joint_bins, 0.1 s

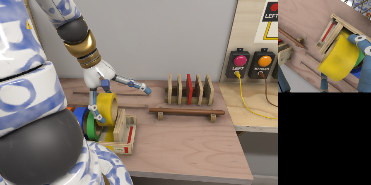R joints -45 16 -36 136 -17 35 -67, 364 -23 138, 1 -33 -94, -1 94 -33, 142, tips 0 -112 126, 56 31 146, -56 31 146. Torso joints 554. Base. Camera -113 -163 527, 81 11 -58, 11 -99 -4

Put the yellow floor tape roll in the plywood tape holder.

128 130 129 130 128 125 129 232 128 128 128 128 128 128 128 128 128 128 128 128 128
